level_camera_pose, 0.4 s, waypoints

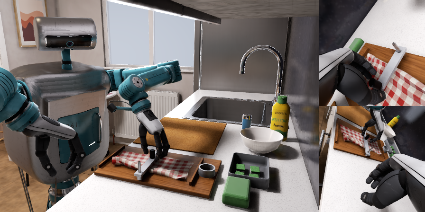R -223 286 535, 0 100 0, 85 0 52, 20, tips 15 29 124, 21 64 125, 4 64 125. L -25 357 765, 1 100 0, -72 0 69, 40, tips 15 -19 124, 21 -74 125, 4 -74 125. Base. Camera 1322, 0 26 97, 100 1 0
R444572384500600500585500552020t500500500i500500500m500500500 L494589441501600500428500569040t500500500i500500500m500500500 B500500500

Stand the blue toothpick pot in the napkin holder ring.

Rt500501501m500501500 L494587441t500501500
